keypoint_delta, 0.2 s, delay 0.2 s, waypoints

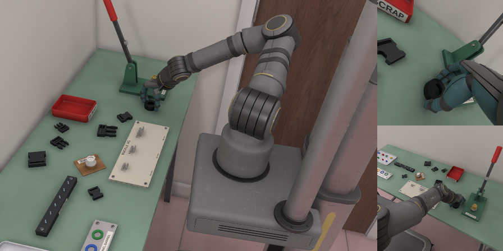R -34 811 1137, 0 100 -1, -67 1 75, 48, tips 13 9 105, 18 69 105, 3 69 105. Base. Camera 827, 7 61 79, 99 -12 0

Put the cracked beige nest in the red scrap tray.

R500498499502500497498500505t500499500i500502500m500502500 B500500500
